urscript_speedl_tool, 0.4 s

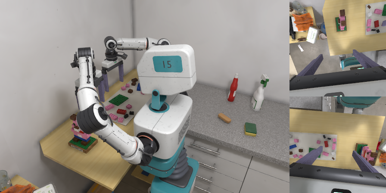R -185 690 1191, 1 100 0, -54 0 -84, 127. L -244 625 872, 0 100 0, 46 0 89, 128. Base. Camera 1004, 0 55 84, 100 0 0

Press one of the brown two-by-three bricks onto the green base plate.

speedl(in_tool([-0.040, -0.187, 0.110, -0.06, 0.11, 1.67]), a=5) # right
rq_move(135) # right
speedl(in_tool([0.000, 0.000, 0.000, 0.00, 0.00, 0.00]), a=5) # left
rq_move(0) # left
set_base([0.000, 0.000, 0.000])
